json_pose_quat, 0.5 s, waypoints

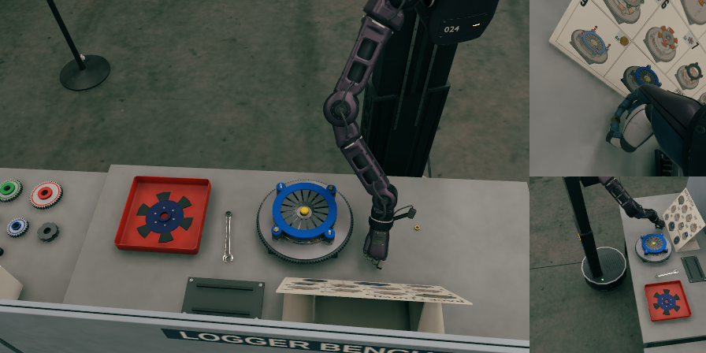R 486 -272 862, 0 0 -100, 92 -39 -1, 4, tips 15 25 91, 16 47 92, 6 37 53, -8 34 48, -18 34 44. Base. Camera 1072 -592 2170, -58 3 -81, 16 98 -7
{"arm": {"position": [0.486, -0.272, 0.862], "rotation": [0.002, -0.832, -0.554, 0.002], "gripper": 0.004, "thumb": [0.015, 0.025, 0.091], "index": [0.016, 0.047, 0.092], "middle": [0.006, 0.037, 0.053], "ring": [-0.008, 0.034, 0.048], "little": [-0.018, 0.034, 0.044]}, "base": [0.000, 0.000, 0.000]}

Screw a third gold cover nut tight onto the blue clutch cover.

{"arm": {"position": [0.486, -0.272, 0.891], "rotation": [0.001, -0.830, -0.558, 0.001], "gripper": 0.000, "thumb": [0.014, 0.028, 0.088], "index": [0.017, 0.041, 0.089], "middle": [0.006, 0.038, 0.052], "ring": [-0.008, 0.035, 0.047], "little": [-0.018, 0.035, 0.043]}}
